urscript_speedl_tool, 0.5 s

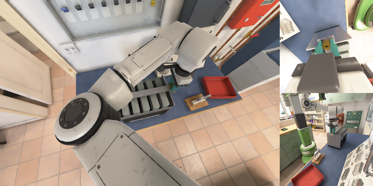R 164 411 224, 0 100 0, 13 0 -99, 27. Camera 649, 0 91 41, 100 0 0

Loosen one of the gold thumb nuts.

speedl(in_tool([0.000, -0.002, -0.001, 0.03, 0.00, -2.22]), a=5)
rq_move(203)
